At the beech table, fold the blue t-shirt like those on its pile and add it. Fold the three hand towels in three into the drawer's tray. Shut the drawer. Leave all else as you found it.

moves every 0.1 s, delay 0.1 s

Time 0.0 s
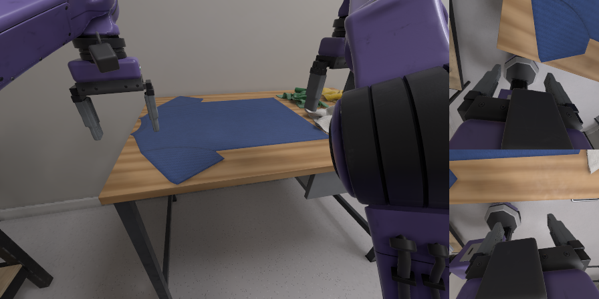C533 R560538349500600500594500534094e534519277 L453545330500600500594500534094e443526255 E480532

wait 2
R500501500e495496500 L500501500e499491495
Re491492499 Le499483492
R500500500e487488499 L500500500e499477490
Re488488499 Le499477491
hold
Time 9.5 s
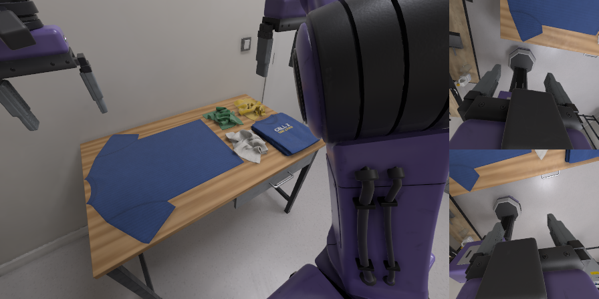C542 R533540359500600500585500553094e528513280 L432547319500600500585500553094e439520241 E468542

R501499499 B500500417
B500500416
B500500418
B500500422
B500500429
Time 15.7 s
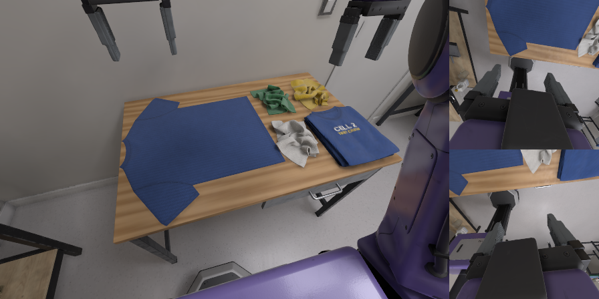C552 R573555348502598479593506535094e546511279 L464543337500600500597500524094e445516260 E486552

R494590502473476502500e528520540
R491594497473472504500e532525542
R488595493475469506500e534530542
R484593490477467509500e537535540
R481590488481465512500e539539537
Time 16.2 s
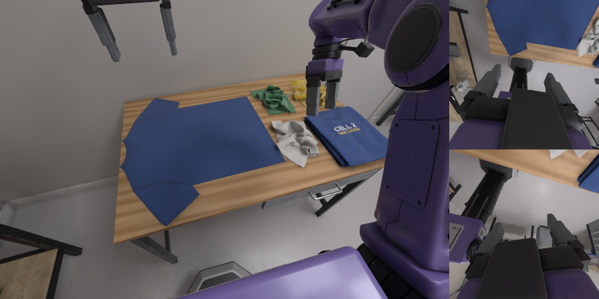C552 R570592347511584447575528560094e557520294 L464543337500600500597500523094e445516260 E486552

R478584488485464515500e542543534
R475577489490464518500e543545529
R473569493495465520500e545547523
R473560498500467522500e546548517
R474550505505470523500e547548511
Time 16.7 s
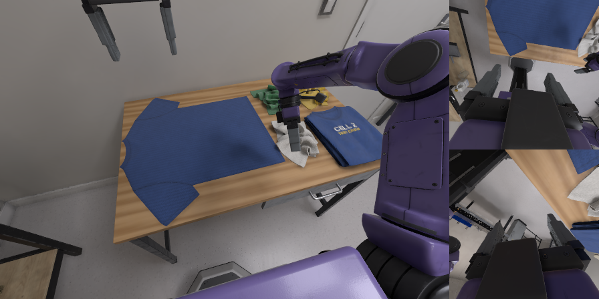C552 R560624343523577440530553580094e573537308 L464543337500600500597500523094e445516260 E486552

R477540512510474524500e546546505
R481530519514478523500e545543499
R487521525517482521500e544542494
R493512530520486518500e542539490
R501504534521490516500e539533486
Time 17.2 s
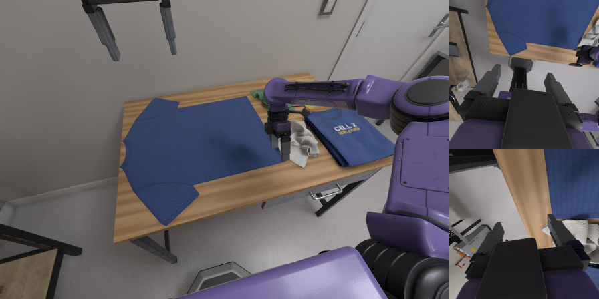C552 R552638349515590460485542589094e591555311 L464543337500600500597500523094e445516260 E486552

R508498535522493513500e535527484
R513493535521495510500e531524483
R517491532519497507500e526520484
R518490528517499505500e522516485
R518490523514500503500e517513488
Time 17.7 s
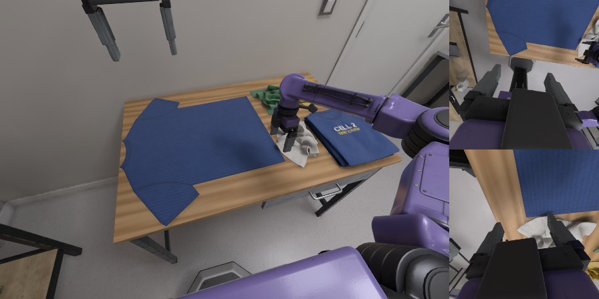C552 R555638362503599485473515595094e604567305 L464543337500600500597500523094e445516260 E486552

R515491517511500502500
R510494511507500501500
hold
R502499502
hold
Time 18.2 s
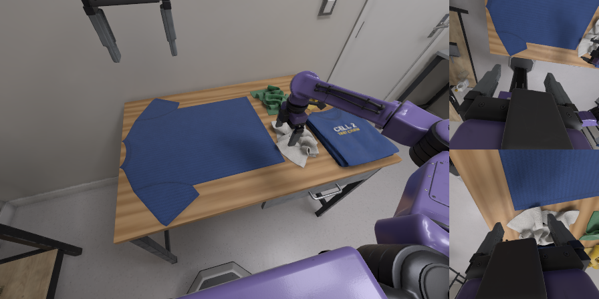C552 R561635369500600500472500596094e609571301 L464544337500600500597500523094e445516260 E486552

hold
L499501500
L496508500498501500500
L490522501494503500500e489506507
L482541501489507500500e480510513
L474562499485511500500e469514518
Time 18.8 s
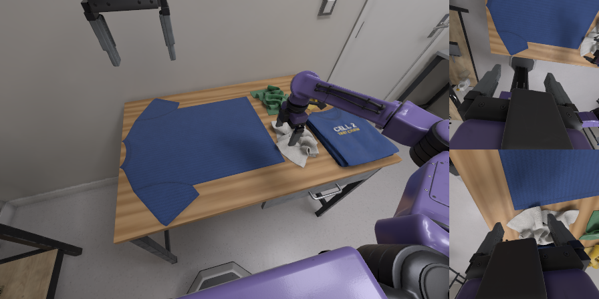C552 R561635369500600500472500596094e609571301 L462547337500600497598501522094e444516261 E486552

L469581495481516500500e459519521
L467597487479522499500e450525523
L469606477479528498500e442533524
L474610467480535495500e437541522
L480608460484540493500e433549518
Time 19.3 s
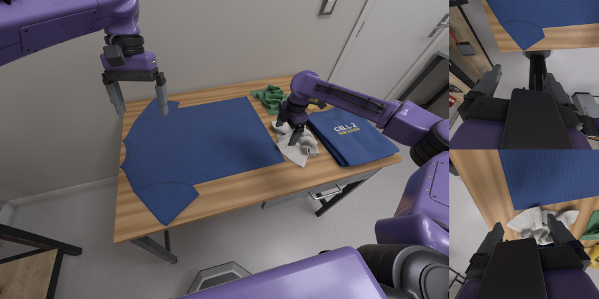C552 R561635369500600500472500596094e609571301 L450582333496596471600503494094e428524268 E486552

L486601456489544490500e432555511
L492591455496546487500e433560504
L498578457502546485500e436563495
L502564461508544484500e440562486
L504550467513541484500e447558479
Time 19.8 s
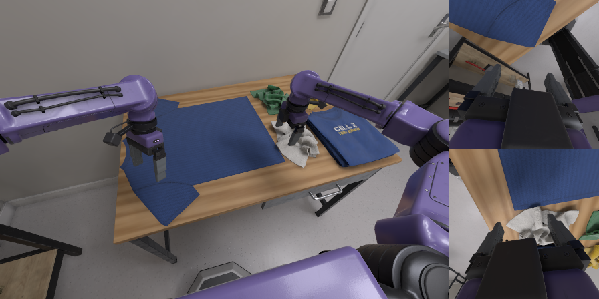C552 R561635369500600500472500596094e609571301 L446620316489593465577486438094e402546273 E486552

L506538474516536485500e453553474
L506527480518531487500e461546472
L505517486518525489500e469536472
L504510490516520492500e475528474
L503505493512514495500e484519481
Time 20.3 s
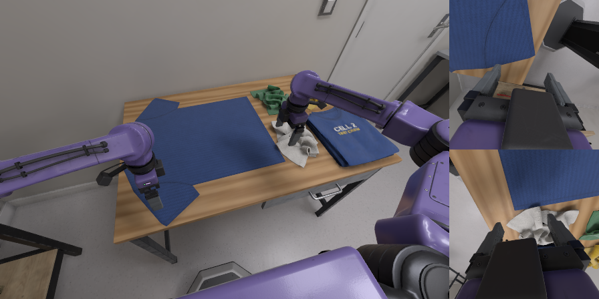C552 R561635369500600500472500596094e609571301 L448634307497600491538492408094e383567264 E486552

L502503496508509497500e491512488
L501501498e496507494
hold
hold
hold
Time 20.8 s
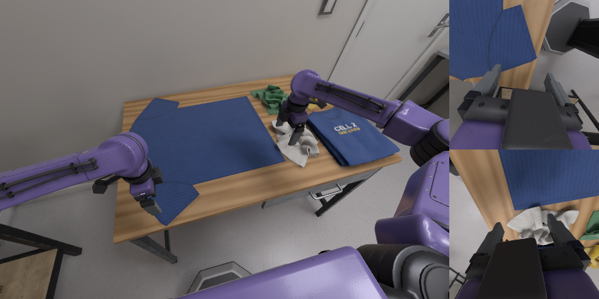C552 R561634369500600500472500596094e609571301 L448634305500600500528500404094e379571259 E486552

R500508499500500500495 L500508499500500500495
R500516498500500500487 L500517498500500500487
R500528496 L500528497
R500536496500500500490 L500536497500500500490
R500542495e500507500 L500542496e501522501
R500546495501500500489e499514502 L501546496500500500489e501524501
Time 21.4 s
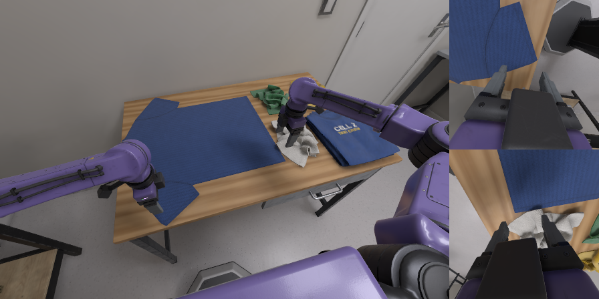C552 R561641368500600500472500596071e609572301 L448641305500600500528500404071e379574259 E486552

R500545495 L501545495e501525500
R500542495500500500490 L500542496501500500490
R501535496 L500535497
R501529497 L500529498
R500523498 L500523499
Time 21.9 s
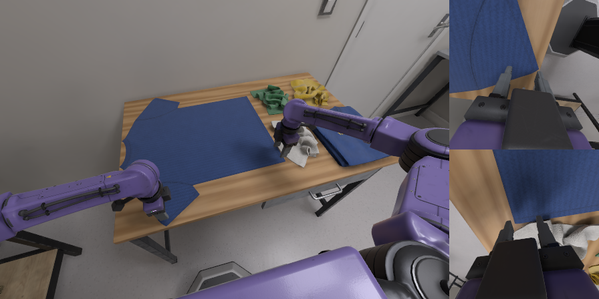C552 R561659366500600499472501596050e608578302 L449659303500600500528500404050e380584259 E486552

R500519499 L500519499
R500516500 L500516499
R500514500 L500514500
R500511500 L500511500
R501508500 L500508500
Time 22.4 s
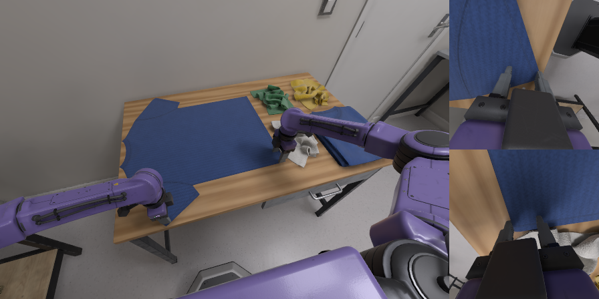C552 R561667366500600499472500596050e607580303 L449667303500600500528500404050e381587260 E486552

Le501506499
hold
L500502500
hold
hold
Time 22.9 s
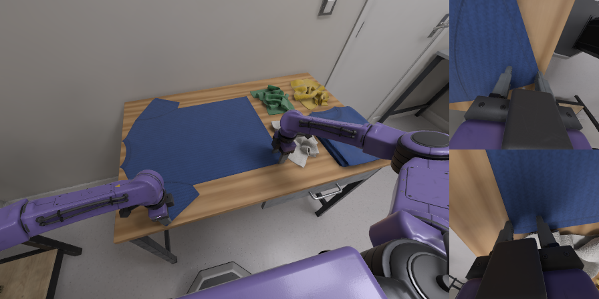C552 R561669366500600500472500596050e607581304 L449669303500600501528501404050e381589260 E486552

R500501500500500500493 L500502500499500500493
hold
hold
hold
R500501500500500500494 L500502500500500500494
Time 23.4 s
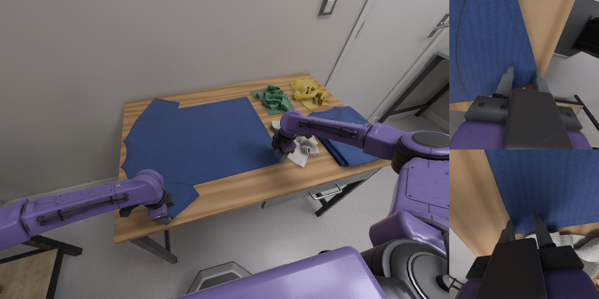C552 R561669366500600500472500596043e607581304 L449669303500600500527500404043e381589260 E486552

hold
R500501500500500500493 L500502500500500500493
hold
R500501500499500500494 L499502500500499500494
hold
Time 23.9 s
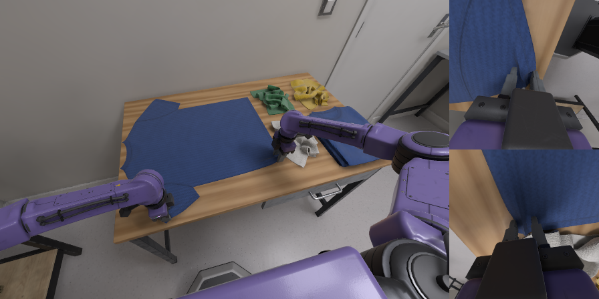C552 R561669366500600501472499596030e607581304 L449669303500600500527500404030e381589260 E486552

R500501500499500500494 L499502499500500500493
hold
hold
hold
R500501500500500500493 L500502500500500500494
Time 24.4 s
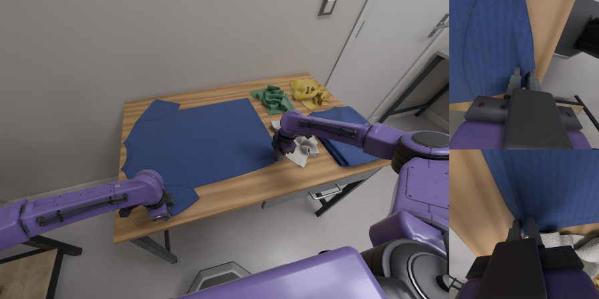C552 R561669366500600500472500596018e607581304 L449669303500600500527500404018e381589260 E486552

hold
R500501500500500500496 L500502500499500500496
hold
R500501501500500500495 L500502500499500500495
hold
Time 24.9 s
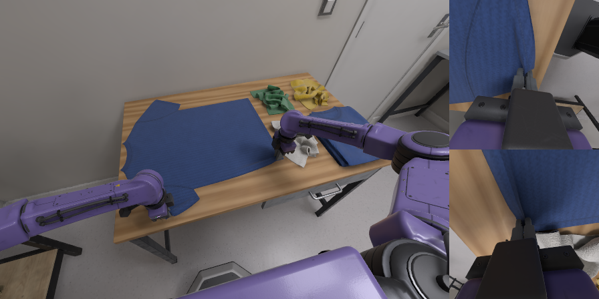C552 R561669366500600500472500596006e607581304 L449669303500600500527500404007e381589260 E486552

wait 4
R501500499 L500500499
R501499498499500499500 L500498498499499500500
R502497496498500499500 L500496496498499500500
R502495494 L501493495497500500500
R502494491497500499500 L502491493497500499500
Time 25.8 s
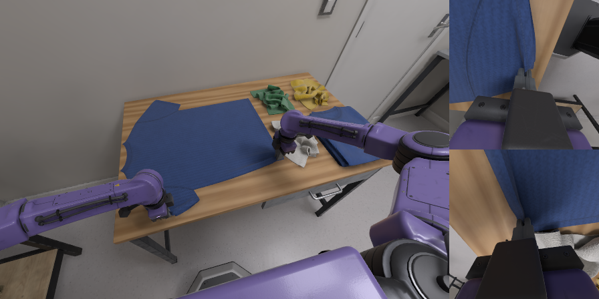C552 R561669365500600500472500596004e607580303 L449668303500600499528499404003e381588260 E486552

R503493489 L503489492496500499500
R504493486496500499500 L503487490496500499500
R505493484496500499500e507500494 L503485488494500498500
R505493481495500499500 L504483485493500498500
R507494478494500498500 L505482482491500497500
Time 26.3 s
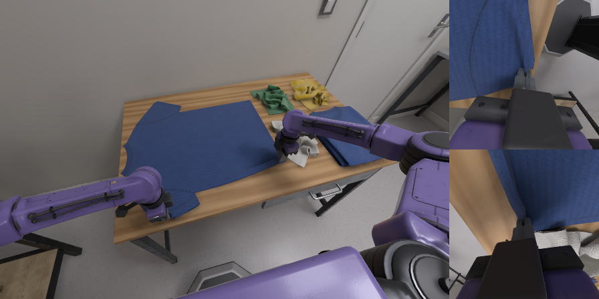C552 R563665360501600495472505596004e609579301 L450663299502600493528493404003e380586260 E486552

R507494475494500498500 L506481479490500498500
R508495473494500498500 L507482477490500497500
R508496472494500498500 L507482476490500497500e499495498
R508496472493500498500 L507483475490500497500
R508496472493500498500 L507483476490500497500
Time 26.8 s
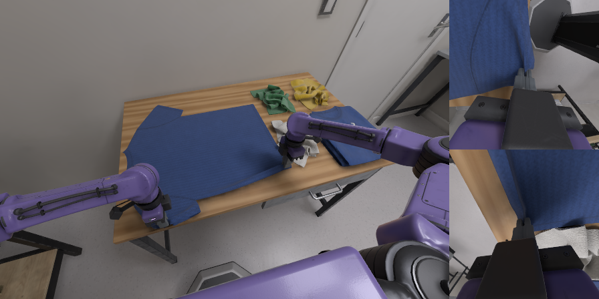C552 R566663350504599488472513595004e613578297 L452656290506598481528480406003e379582259 E486552

R508496473493500498500 L507484477490500497500
R508496474494500498500 L506484478491500498500
R507496475494500498500 L506485479492500498500
R507497476494500498500e508502489 L506486479493500498500
R507497476494500498500 L506487480493500498500
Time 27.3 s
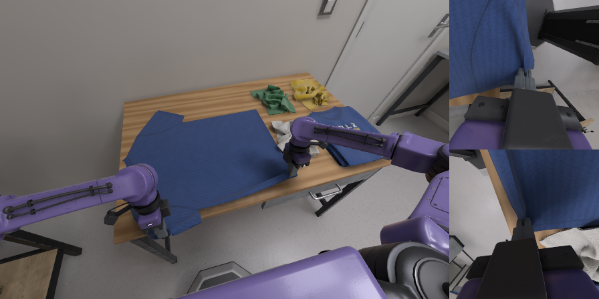C552 R569662340506598480473521594004e617577293 L455650281509595469527468409003e378580258 E486552

R507497477494500499500 L506488480492500498500
R507497477494500498500 L505488481492500498500
R506497479494500498500 L505489483493500498500e500499499
R505498481494500498500 L504490484494501498500e499500498
R505498484495500499500 L504492486495501498500e500501499
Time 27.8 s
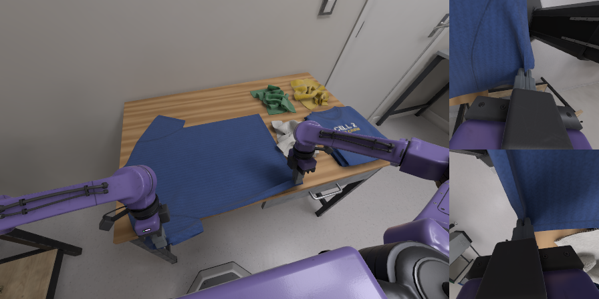C552 R571661331508596472473529592004e620578289 L457645274511591461526459413003e378578257 E486552

R504499486496500499500 L503493488495500499500e499500499
R504499488497500499500 L503494490496500499500
R503499490497500499500 L503495492496500499500
hold
hold
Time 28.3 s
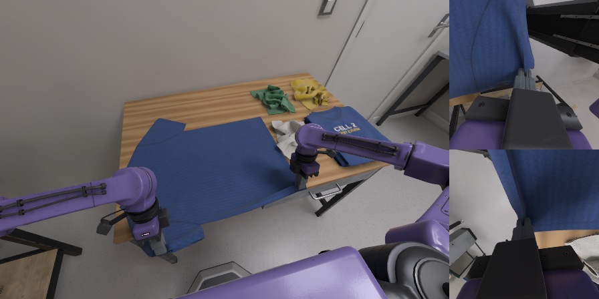C552 R573660325509594468474534590004e621578287 L458642269513589455525453415003e378578257 E486552

hold
hold
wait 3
R500499501 L499497503
R499498503499500500500 L498493507
R499496505498500499500 L497489513
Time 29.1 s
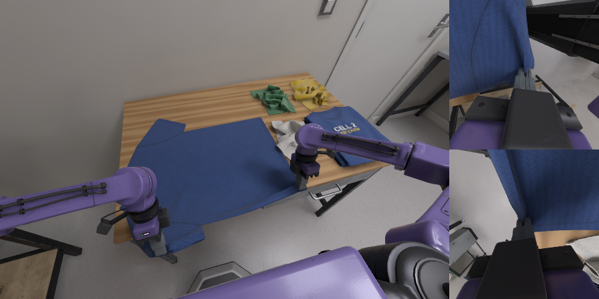C552 R573660325510594467474534590004e621578287 L458642269513588454524453415003e378578257 E486552

R498495506497500499500 L496487516499500500500
R498495508496500499500 L494486520
R498495509495500499500 L494484523
R498495511495500498500 L492484528499500499500
R497494512494500498500 L492483532498500499500e505493508
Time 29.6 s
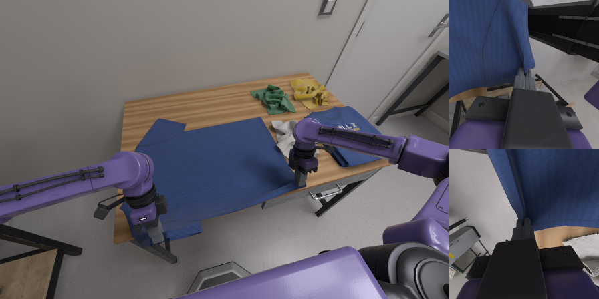C552 R572659328510593463474538589004e619577290 L457637276513588454524452416003e379574258 E486552

R497495514494500498500 L491486535
R496495516493500498500 L490488538
R496496517493500498500 L490491540499500500500
R496496518493500498500 L489492541
R496497518493500498500 L489494542e513498516
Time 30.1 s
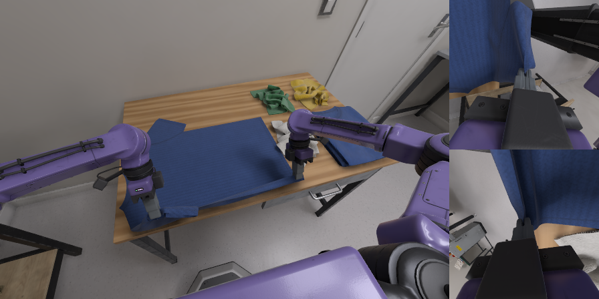C552 R571656334513588455475547585004e613576298 L453631291514587452524450417003e382571263 E486552

R496498519493500498500 L488496543e514501517
R495499518493500498500e476503520 L488501545
R495500518493500498500e475506520 L487506547
R495503517494500498500 L487515548
R496504517494500498500 L486522549
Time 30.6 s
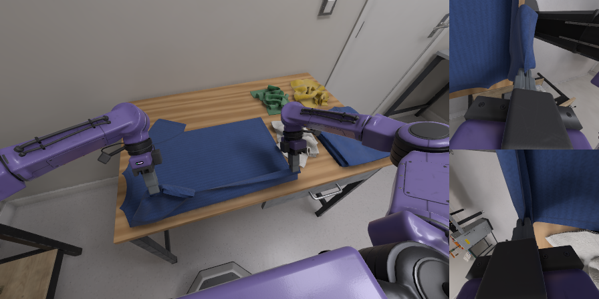C552 R569656342515583446477556580004e604576306 L448631309514586451524449417003e388572270 E486552

R497506515494500498500 L486529548
R497506514494500498500 L487533546
R497508513495500498500 L487536544502500501500
R497508512495500498500 L488539542503500501500
R498509511495500498500 L489541538504500501500e533528518
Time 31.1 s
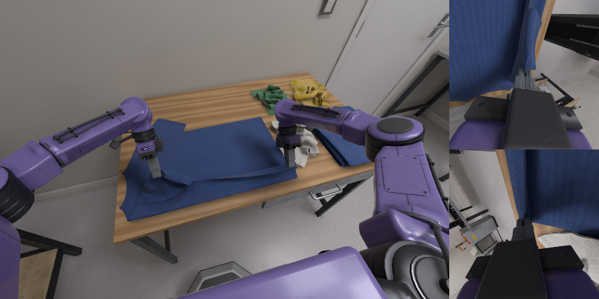C552 R568658347517578440478562575004e594579312 L443640327514586451524449417003e399577279 E486552

R498509509495500498500 L491541534504500501500e534529515
R498508508 L492538528504500501500
R498508506497500499500 L493533523
R498506505498500499500 L495527518503500501500
R499506503498500499500 L496522515503500502500
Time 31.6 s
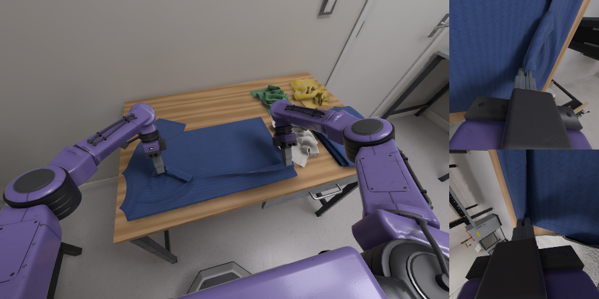C552 R567661351518574435480567571004e585583316 L439656341514588455524453415003e413587286 E486552

R499505503498500499500 L497518511
R499504502 L497515508502500501500
R500503501 L498512506502500501500
R500502501499499500500 L499509504
hold
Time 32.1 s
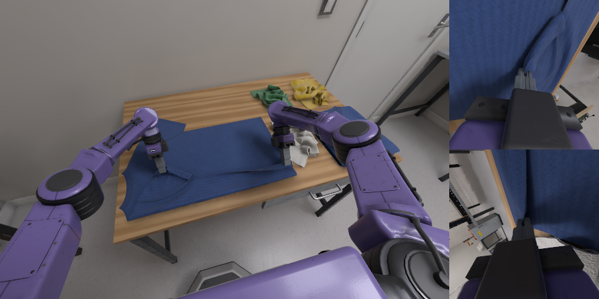C552 R567663352519572434480569570004e580586317 L438663345512589457525455414003e422592288 E486552

L500502501
hold
hold
hold
R500499500501500500510 L500500500501500500510
R499498501502500500513 L500500501502500500514
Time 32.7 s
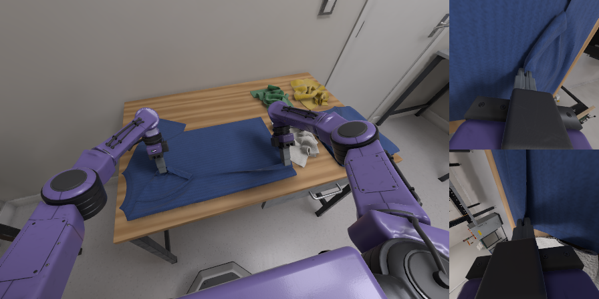C552 R567664352519572434480569569004e579587318 L438664345512590458525456414003e424592288 E486552

R499498502503500501500 L499499502503500500500
R499498503504500501509 L498499503503500501509
R499499504504501501500 L498499504503500501500
R498499505505500501500 L498499505503500501500
R498500506507500502500 L498500507505500501500
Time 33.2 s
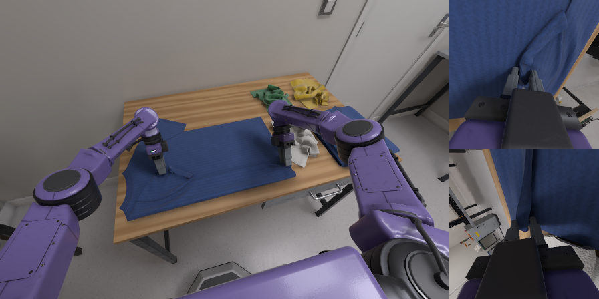C552 R567663353519575436479566572026e582585317 L438664346511591461525459412026e421592288 E486552

R498500508510500503504 L498500508507500502504
R497500510512500504500 L497500510509500502500
R496500512513500504500 L497500511509500503500
R496501513513500504500e516498494 L496501514509500503500
R496502514512500504500 L496501515509500503500
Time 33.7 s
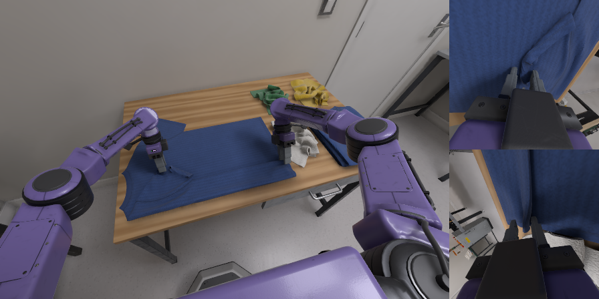C552 R566663356516582445477557579030e586583316 L437664349509594468526467409030e417590287 E486552

R497502511509500503500 L496501512
R498501507505500502503 L498500506504500501503
R499500502
L500500500
hold
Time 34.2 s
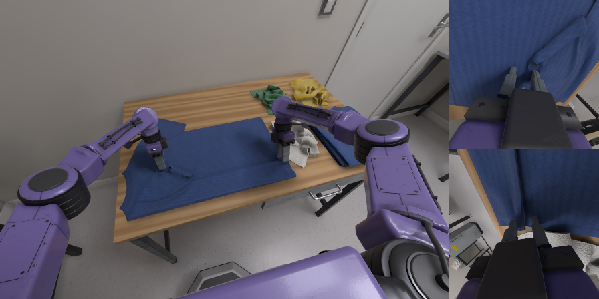C552 R564664361513589456475545586033e590582314 L436664354506597477527476407033e417589287 E486552

hold
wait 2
R499501503502500500500 L499501503501500500500
R498502506505500501500 L498502507503500501500
R497503510509500502500 L496502512506500501500
R496503513512500504500 L495502516508500502500
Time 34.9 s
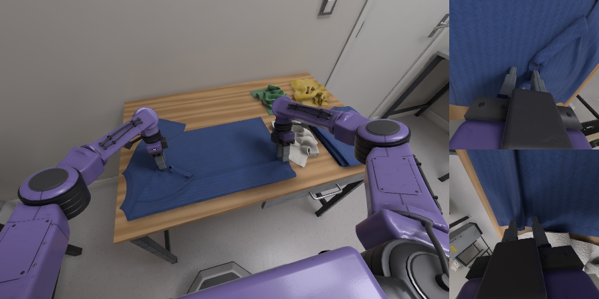C552 R564664361512590458475544586033e590582314 L436665354506597478527477406033e417589287 E486552

R495502517515500505500 L494502517510500503500e496501498
R494501519517500505503 L495501516511500503503
R493498520518499505503 L495499512511499503500
R490493520518498505504 L493494507510498503504
R483483518516497505500 L486484499508497503500
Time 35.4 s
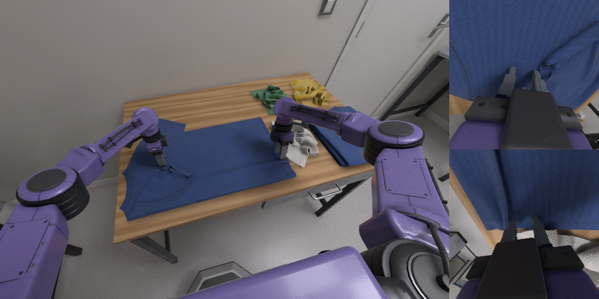C552 R562665368507597476473525593036e595581312 L434666360503599490527490404036e415589286 E486552

R476474515514496505505 L479476493506496502505
R469469512512495505500e506490496 L471471489504495501500
R465469511511495504500e500490501 L466472487503494500500
R462474511508495503500e491494506 L464477487502494500500
R460479512504494501500e481495511 L463482487501494500500
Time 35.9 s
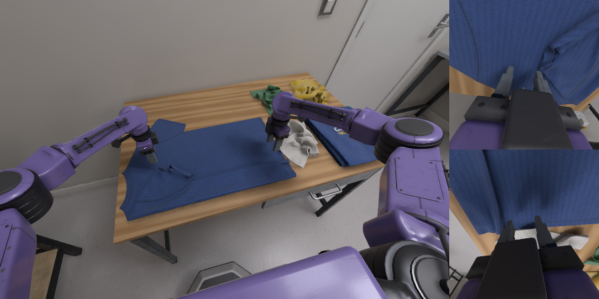C552 R553656374501600496467504594045e598577310 L425657359500600499533499406045e402582281 E486552

R457485511501494500500 L461487486500494500500
R454487511500494500504 L459489485499494500504
R451489509500494500500 L457491484499494500500e477496479
R450490508501494500500 L456493483499494500500e478499479
R452493507501494500500 L459495484500494500500
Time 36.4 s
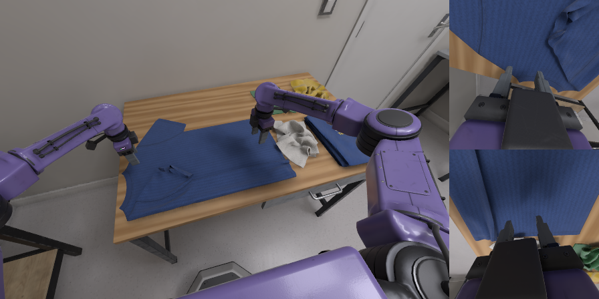C552 R536649379500600499459501591049e587575315 L410651353500600500541500409049e391578273 E486552

R456495506500495501500 L462496486500495500500
R463497505500496501500 L468497489500496500500
R471499503500497501500 L475499491
R481500502 L484500494500498500500
hold
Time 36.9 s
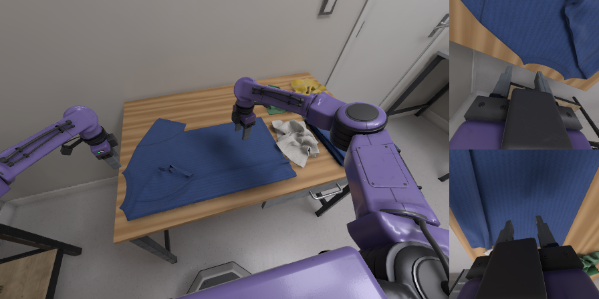C552 R519647381500600499453500588049e574575320 L395649348500600500547500412049e384577266 E486552

hold
hold
hold
B503500498
B513500493
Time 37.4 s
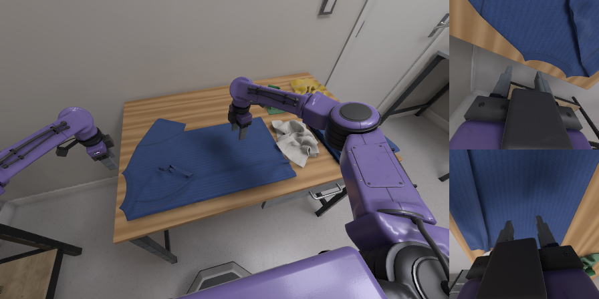C552 R516647381500600500453500588049e571575320 L393649347500600500548500412049e383577265 E486552

R500500500 B527500484
B541499475
R501504505 L501503505 B552498467
B560498463
L502500502 B564498463
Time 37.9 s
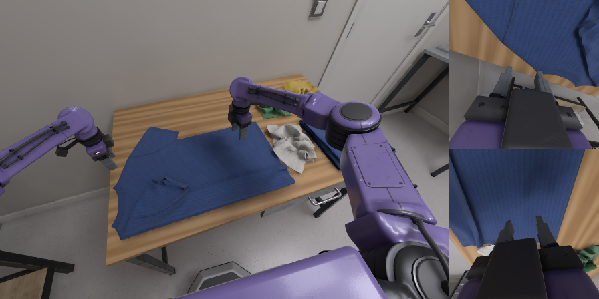C552 R517646382500600500453500588049e572575321 L393649347501600501548500412049e384577266 E486552

B563498463
B559498464
B551498469
B540499476
B527499484
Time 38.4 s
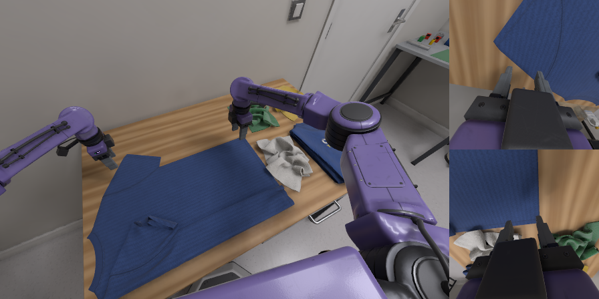C552 R517647381500600500453500588049e572575319 L393649347500600500548500412049e384577264 E486552

R499497496 L499498496
hold
hold
hold
hold
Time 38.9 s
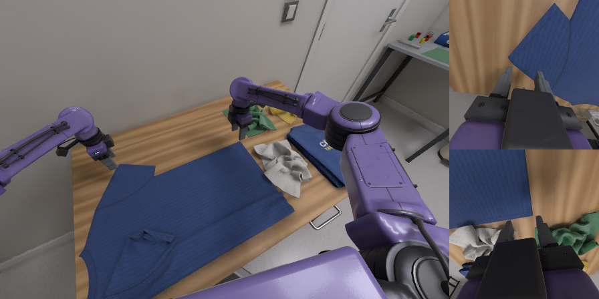C552 R516646382500600500453500588049e572575321 L393649347500600500548500412049e384577266 E486552

L500501502
hold
hold
hold
hold
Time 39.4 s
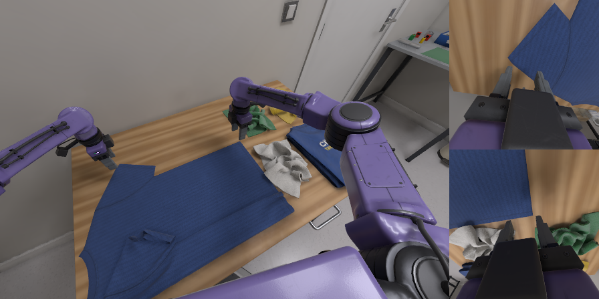C552 R516647381500600500453500588049e572575320 L393649347500600500548500412049e383577265 E486552

hold
R501507501 L499506503
R501513501 L498511504499500500503
R502523502499500499500 L497519507
R503529503 L496524509499500499500
